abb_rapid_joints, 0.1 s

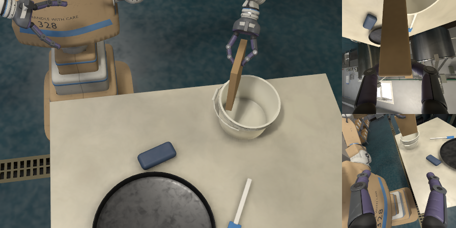R joints 120 28 -51 113 -63 28 -128, 280 19 463, 2 83 -55, 92 -23 -31, 126, tips 0 -74 146, 0 74 147. L joints 12 129 -41 76 23 54 25, 432 605 373, 77 -32 -55, 44 89 9, 17, tips 0 17 145, 0 -17 146. Torso joints 349. Camera 1212 210 1529, -46 10 -88, 14 99 4
T_ROB_R: MoveAbsJ [120.2,28.1,-51.5,112.9,-63.4,28.0,-127.9], vmax, fine, tool0;
T_ROB_R: g_MoveTo 126.1;
T_ROB_R: Set_thumb [0.0,-74.4,146.1];
T_ROB_R: Set_index [0.0,73.6,146.7];
T_ROB_L: MoveAbsJ [11.8,129.2,-40.8,76.3,22.7,53.6,25.3], vmax, fine, tool0;
T_ROB_L: g_MoveTo 16.7;
T_ROB_L: Set_thumb [0.0,16.6,145.0];
T_ROB_L: Set_index [0.0,-16.7,145.8];
Set_torso [349.4];

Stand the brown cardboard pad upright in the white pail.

T_ROB_R: MoveAbsJ [120.2,28.1,-51.5,112.9,-63.3,28.1,-127.9], vmax, fine, tool0;
T_ROB_L: MoveAbsJ [1.5,127.0,-32.7,63.6,17.2,57.4,31.0], vmax, fine, tool0;
T_ROB_L: g_MoveTo 2.0;
T_ROB_L: Set_thumb [0.0,-8.6,132.5];
T_ROB_L: Set_index [0.0,18.8,125.4];
